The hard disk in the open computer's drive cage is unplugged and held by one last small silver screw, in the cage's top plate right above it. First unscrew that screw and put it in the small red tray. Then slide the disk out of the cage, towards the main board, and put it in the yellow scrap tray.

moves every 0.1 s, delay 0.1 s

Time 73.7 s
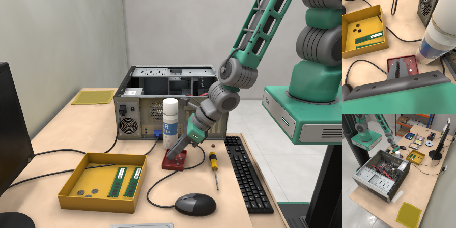C526 R498626424441581506510500599006e574487429

hold
hold
hold
hold
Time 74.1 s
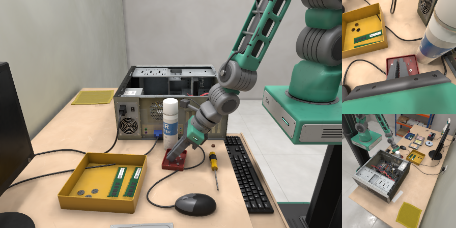C526 R498627424441581506510500600007e573487429

hold
hold
hold
hold
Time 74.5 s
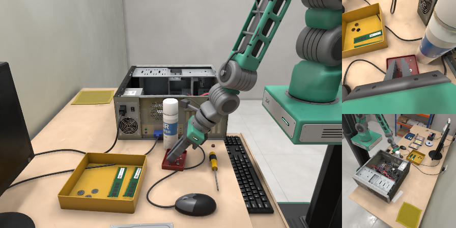C526 R498627424441581506510500600016e573487429

hold
hold
R502495500501502500500
R504488501501504500500
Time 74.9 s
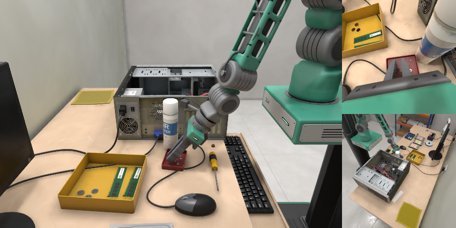C526 R498627425441581506510500599016e574486429

R506478501500506501500
R507471502500508501500
R510462503501510501500
R512455504502513501500
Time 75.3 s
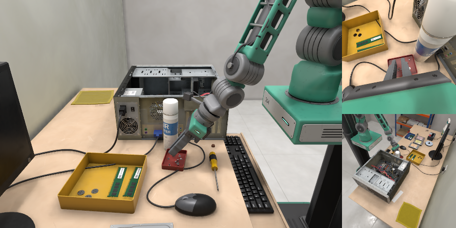C526 R501614425441580513521500598016e583479430

R514449507502516501500
R516449511502518501500
R516452517502519501500
R515459522502519501500
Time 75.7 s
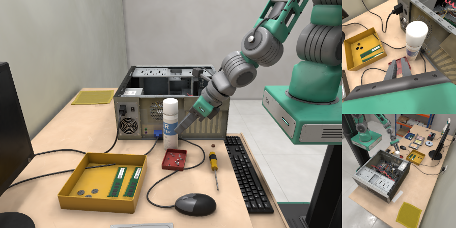C526 R507596428444579526541499591016e597470433

R513466527502520501500
R513472532502520501500
R512480536503520501500
R511485540503521501532
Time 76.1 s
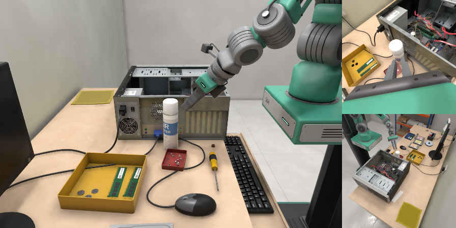C526 R513582442453577544567498574016e603467437

R510491542502520501500
R510494545502520501500
R510496546502520502500
R510497546503520502500
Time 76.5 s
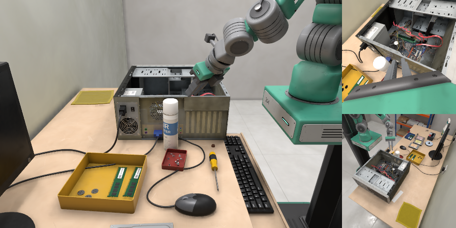C526 R518579460467575557585498552027e601467439

R510497546503520501500
R511498545502520501500
R510497545502519502500
R511498545502519502500
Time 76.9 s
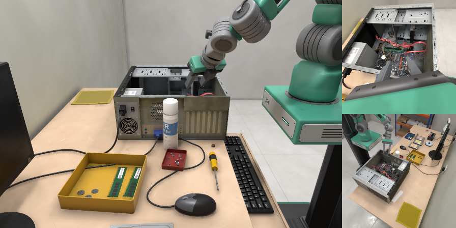C526 R522578479483573567597499526048e596468440

R509500546502517501500
R508503547502515501500
R506506544502512501500
R505508541502508501500
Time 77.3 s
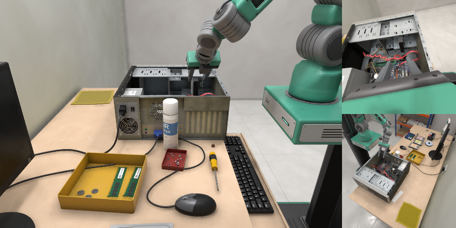C526 R526579498497571570600500504048e590470443

R503511539501505500500
R501513537
R500513533500501500500
R500511527
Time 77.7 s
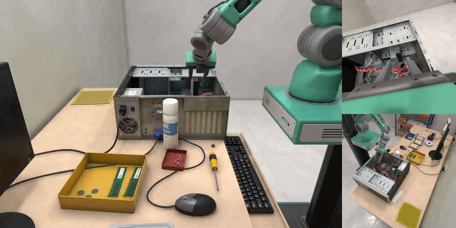C526 R527583512501571571600499499048e584472449

R499509519
R499506512501499501500
R500503506
hold
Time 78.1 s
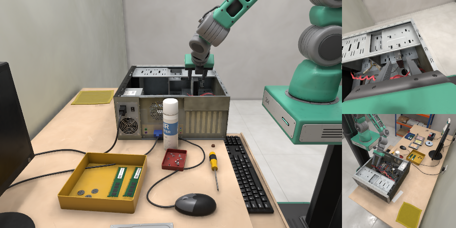C526 R527586519501570571600500499048e582474451

hold
hold
R499504503
R499509508
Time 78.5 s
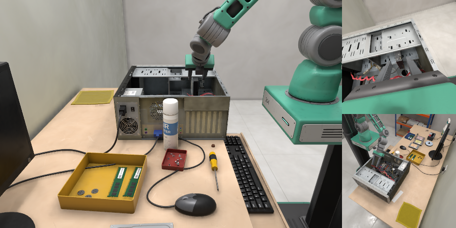C526 R527588520501570571600500499048e582474451

R499515515
R499518519
R500520520499500500500
R500520519
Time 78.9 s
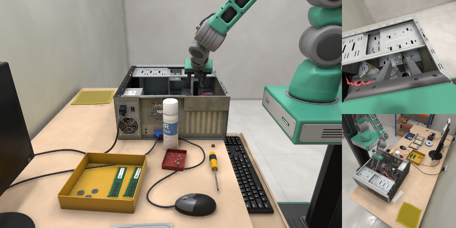C526 R527594527501571571600500499048e577478455

R500517517
R499515515
R500511512
R500508508
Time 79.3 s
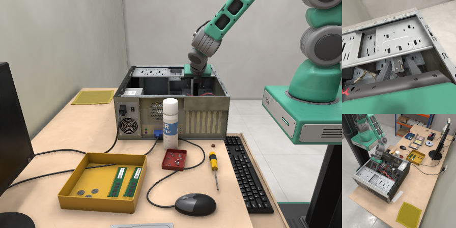C526 R527601534501571570600500499048e573482459

R500504504
hold
hold
R500500499500500500460
R500500500500500500460
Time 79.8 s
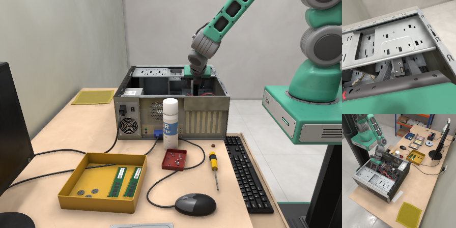C526 R527602535501571570600500499048e572482460

R500500500500500500460
hold
hold
R500500500500500500460
R500500500500500500466
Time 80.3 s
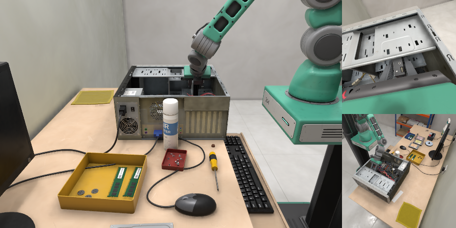C526 R527602535501571570600500499026e572482460

hold
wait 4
R500499498500499500500
R500499496
R500498492499498500500
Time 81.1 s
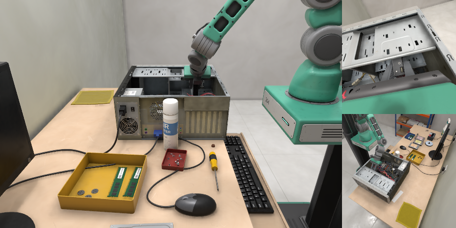C526 R527602534500571571600500499026e573482460

R500498489498497500500
R501497488498496500500
R501497487498496500500
R501497487498495500500
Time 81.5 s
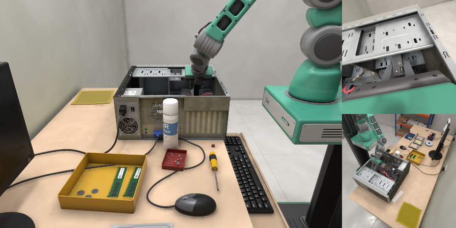C526 R527601530497572569600500504026e575480458

R503498487498494500500
R503498487499495500500
R503498486499496500500
R503497485499497500500
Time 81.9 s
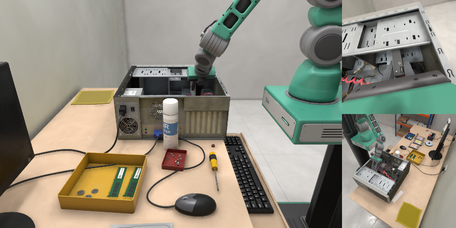C526 R529601525493573568599500511026e579478456

R502497484
R502498481
R503497477
R502498478
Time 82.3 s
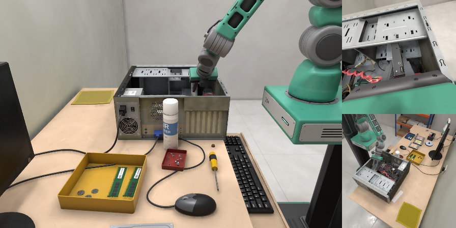C526 R530601519492573568599500511026e580477453

R502498477
R503498475499500500500
R502498477
R502498480
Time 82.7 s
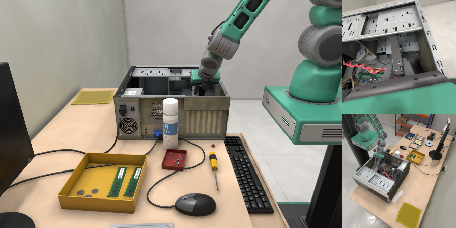C526 R530601511492573568599500511026e581476449

R501497484
R500496488
R500495491501501500500
R500496494
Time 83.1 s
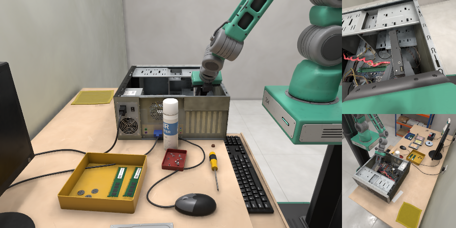C526 R531600505493573567599500511026e582475446

hold
hold
hold
R499491498
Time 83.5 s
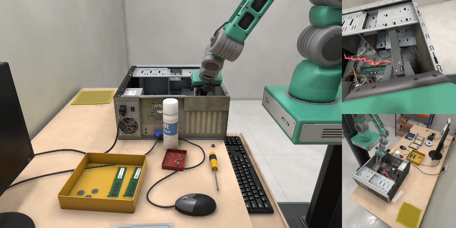C526 R531600505494573568600499510026e581476446

R499484498
R499475497
R500467496
R499458496
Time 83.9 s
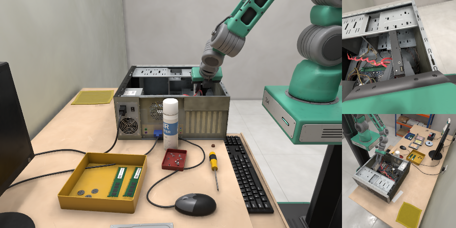C526 R530591503493573568599500510026e588471446

R499453495
R498450494501500501500
R497452492500499501500
R491456485499496502500
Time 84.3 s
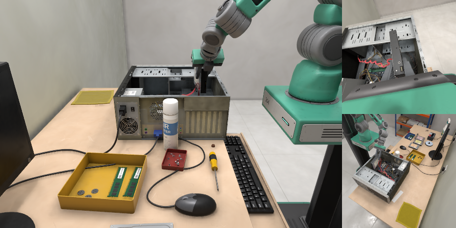C526 R530572500492574567599500511026e601465446

R485462476498493503500
R476474465497490505500
R470485456495487507500
R465493451494485509500
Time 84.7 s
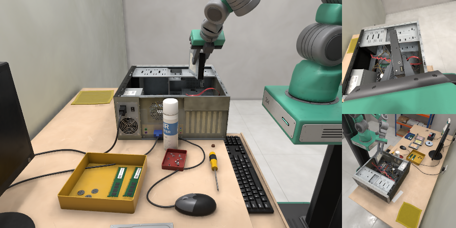C526 R521561487478576561597508524026e610463446

R465498449493484509500
R465500448493483508500
R464500447493483508500
R464500446493484509500
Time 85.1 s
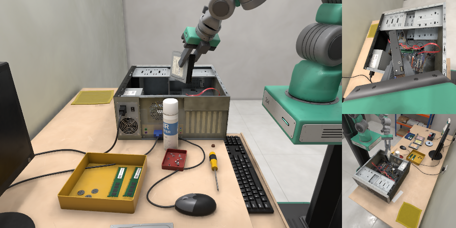C526 R508560468459578548588520542026e612463446

R466500447493484509500
R466499447493483509500
R465498447493483509500
R466499447493484509500
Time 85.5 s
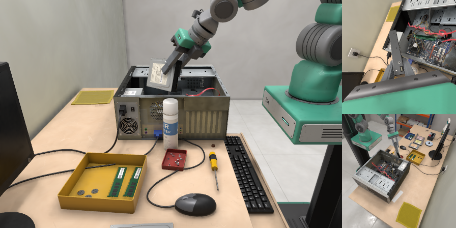C526 R493561446441576528573535559026e609463445

R466499446493484509500
R467499447493484509500
R466497446493484510500
R467498447493484510500
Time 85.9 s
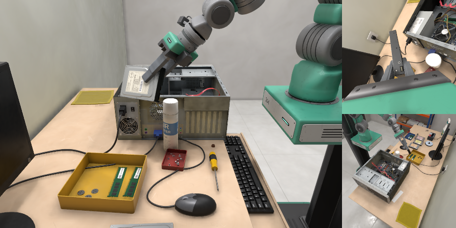C526 R479561424428570506553549569026e602465442

R467500446493483509500
R468506449493484509500
R470513452493486508500
R476524459494488507500
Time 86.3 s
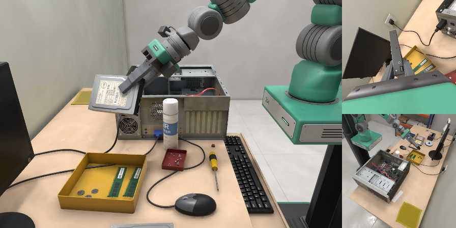C526 R465563403422560482530561574026e589470438

R481533467495491506500
R486541477497494505500
R490545484498496503500
R494548491
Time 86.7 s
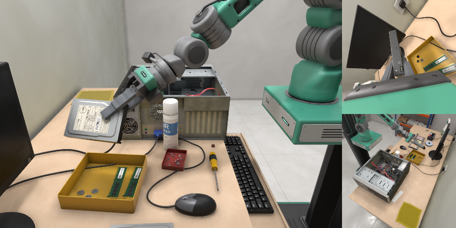C526 R457578390421554469517566573026e574480433

R496547496
R498540498
R499532498
R499521499
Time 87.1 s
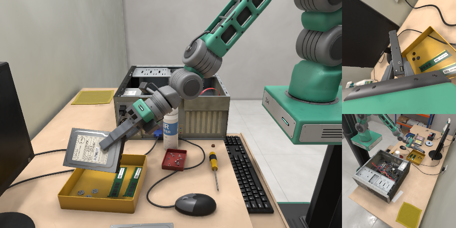C526 R456598388422553468516567573026e566490430

R500514500
R500506500
hold
hold
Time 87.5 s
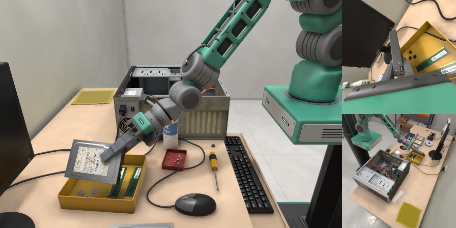C526 R455602387422553468516567573026e564493429

hold
R500504501
R500510501500500502500
R499518502
R499521501
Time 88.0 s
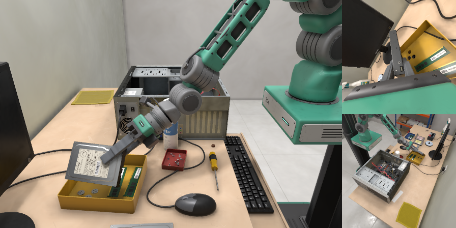C526 R455605388421553468516567573026e562496428

R500520502
R500515501
R500511501
R500509500
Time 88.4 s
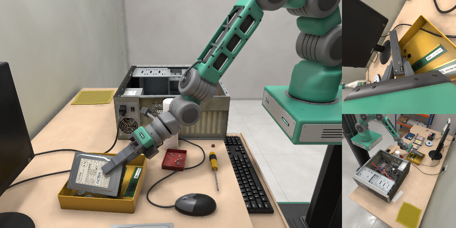C526 R455613388421553468516567573026e559501428

R500508500
R500506500
R500503501
R501501501
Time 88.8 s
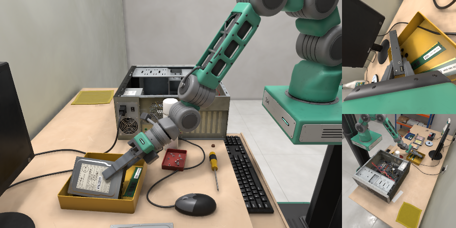C526 R455616388421552468515567573026e557504427

hold
hold
R501501500500501499530
hold
hold
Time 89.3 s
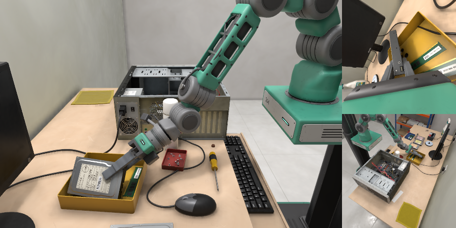C526 R455616388420552468515568572026e557504427

hold
hold
hold
hold
